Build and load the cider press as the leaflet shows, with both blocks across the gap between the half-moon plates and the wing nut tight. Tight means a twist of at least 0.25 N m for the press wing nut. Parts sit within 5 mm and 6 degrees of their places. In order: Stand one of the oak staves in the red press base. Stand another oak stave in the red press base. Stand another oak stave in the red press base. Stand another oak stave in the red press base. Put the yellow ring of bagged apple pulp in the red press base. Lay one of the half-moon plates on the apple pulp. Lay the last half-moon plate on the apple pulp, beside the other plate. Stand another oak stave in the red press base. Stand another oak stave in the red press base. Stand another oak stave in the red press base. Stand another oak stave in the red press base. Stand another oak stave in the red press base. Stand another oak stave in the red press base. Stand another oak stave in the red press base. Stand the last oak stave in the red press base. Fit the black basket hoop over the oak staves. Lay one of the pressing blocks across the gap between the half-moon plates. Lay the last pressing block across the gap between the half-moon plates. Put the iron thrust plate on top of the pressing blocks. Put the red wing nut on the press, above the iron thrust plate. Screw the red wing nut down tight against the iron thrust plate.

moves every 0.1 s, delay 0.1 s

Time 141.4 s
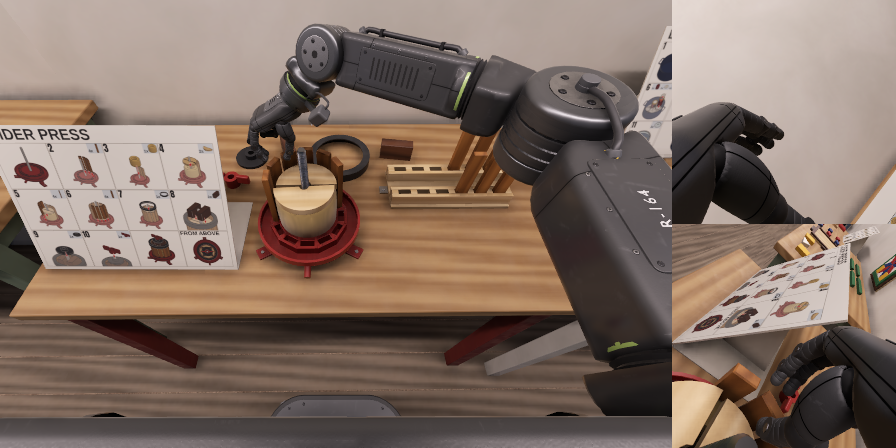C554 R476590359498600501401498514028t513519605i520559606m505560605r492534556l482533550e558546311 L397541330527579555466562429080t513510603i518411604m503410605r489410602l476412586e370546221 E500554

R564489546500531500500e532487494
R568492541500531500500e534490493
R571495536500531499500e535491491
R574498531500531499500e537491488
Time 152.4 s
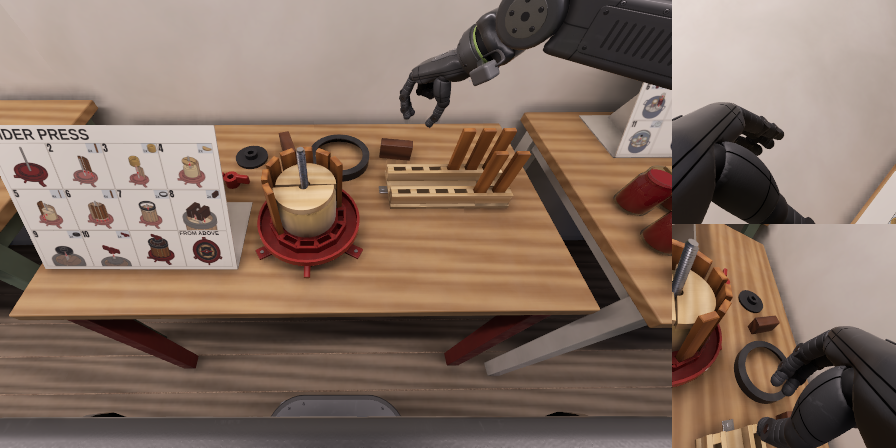C554 R540578363499600500433499574027t512519604i520559605m506559605r492533556l482533550e603531287 L397541330527579555466562429080t513510603i518411604m503410605r489410602l476412586e370546221 E500554

R564527542500537499500
R562531544500537499500
R559534545500537499500
R553535543501532498500
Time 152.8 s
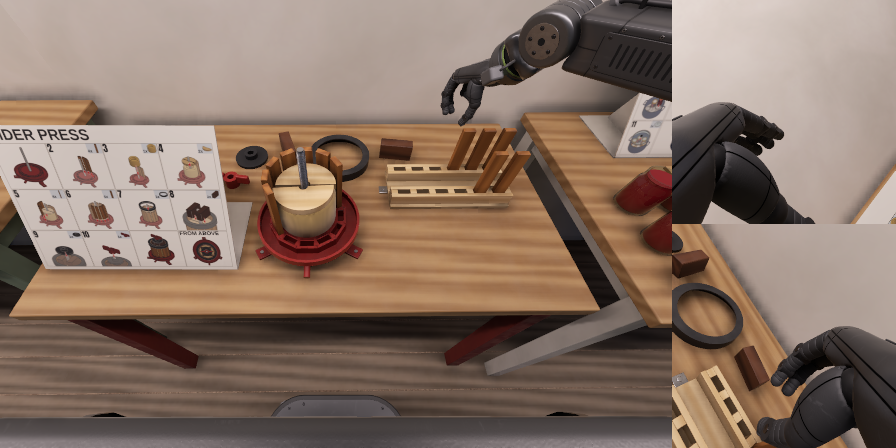C554 R561587377499600499470500595027t512519604i520559605m506559605r492533556l482533550e602534289 L397541330527579555466562429080t513510603i518411604m503410605r489410602l476412586e370546221 E500554

R545535539501525498500
R532536529501517498500
R519537518t500501500m500499500e485519515
R508534508t500505500i500496500m500495500e490516510
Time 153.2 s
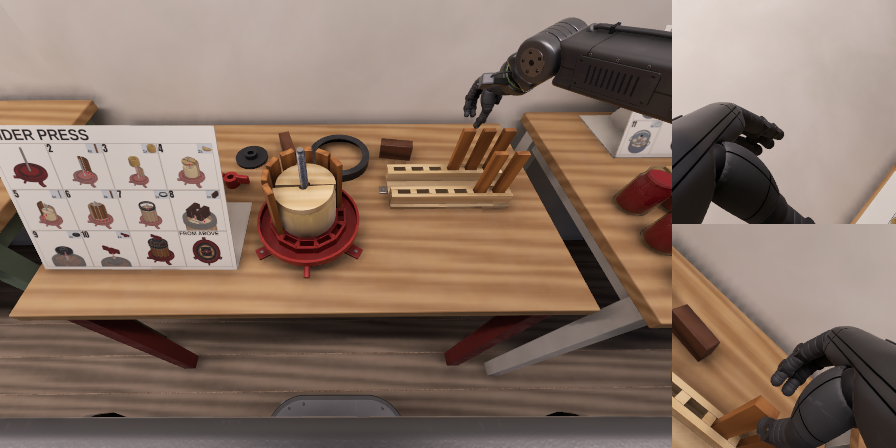C554 R576600389499600499499501600027t512520604i520559605m506559605r492533556l482533550e597541295 L397541330527579555466562429080t513510603i518411604m503410605r489410602l476412586e370546220 E500554

R503529503m500495500e492511507
R500520500t500504500i500495500m500495500e495509505
Rt500504500i500495500m500495500
Ri500495500m500495500
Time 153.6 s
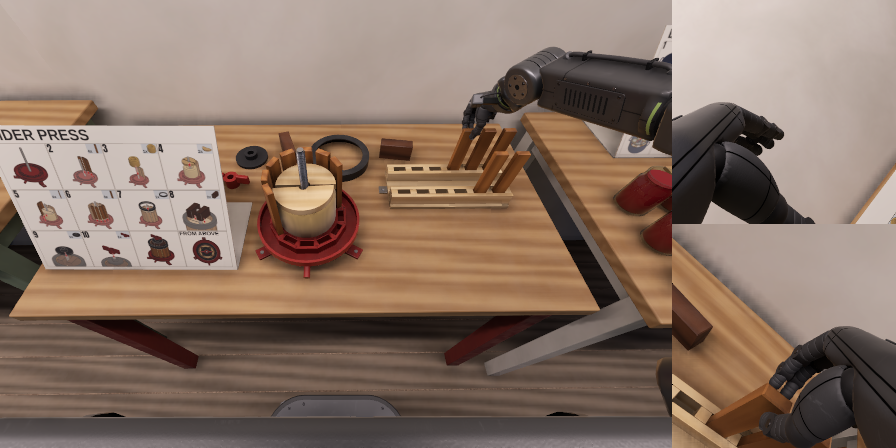C554 R576608390500600500499500600015t512525604i520553605m506552605r492533556l482533550e596544297 L397541330527579555466562429080t513510603i518411604m503410605r489410602l476412586e370546220 E500554

Rt500504500i500495500m500494500
R500500499t500504500i500495500m500494500
Rt500499500i500495500m500499499
Rt500502500i500499500m499498499
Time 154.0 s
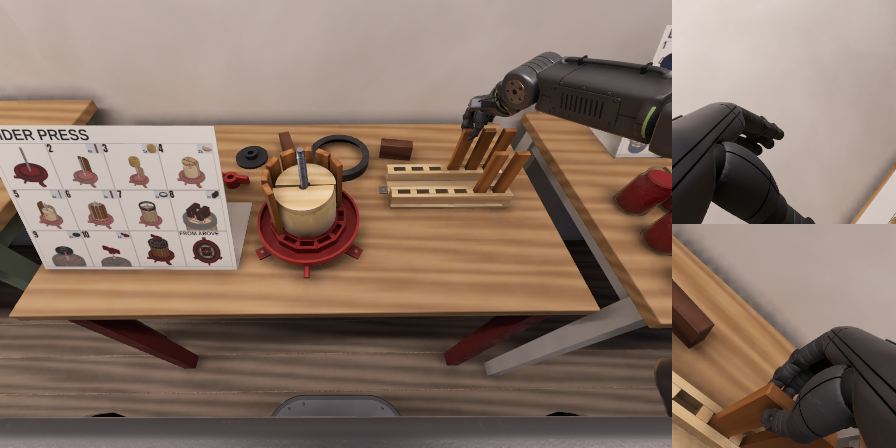C554 R576608390500600500499500600010t512526605i520548606m506548606r492533556l482533550e595544297 L397541330527579555466562429080t513510603i518411604m503410605r489410602l476412586e370546221 E500554

Rt501508498i499499499m499496498r500500499
Rt502514496i499497498m499494498r500500498l500500498
Rt502514495i499495498m500493497r500500497l501500498
R501496499t501513496
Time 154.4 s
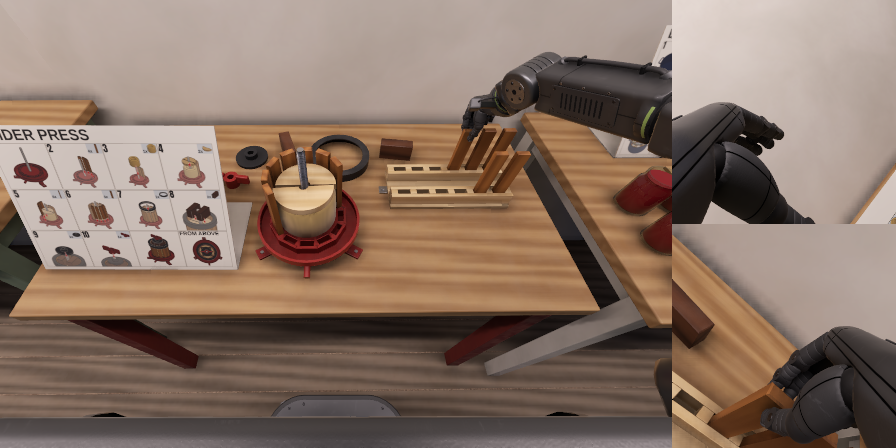C554 R576608390500600500499500600008t513528605i520548605m505548606r492533554l482533549e595544297 L397541330527579555466562429080t513510603i518411604m503410605r489410602l476412586e370546221 E500554

R501487499i499494498r500500498l501500498
R500477498r500500498
R500470497r500500498l500500498
R497469493
